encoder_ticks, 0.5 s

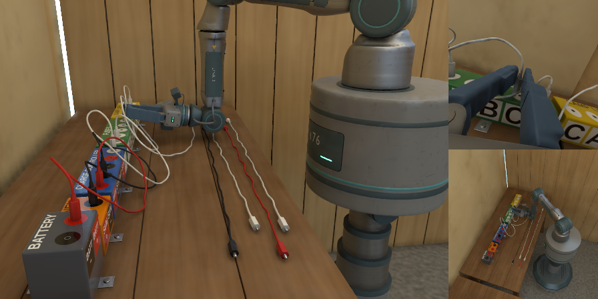R joints 49 76 102 137 98 2, 572 -372 885, 98 -10 16, -10 -99 -1, 11. Torso joints 229. Base. Camera 670 762 1160, -31 -89 -34, -95 33 0
2610,2911,3210,3603,3164,2068,11,229,0,0,2048

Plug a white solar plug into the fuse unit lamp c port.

2614,2913,3179,3597,3142,2089,0,229,0,0,2048
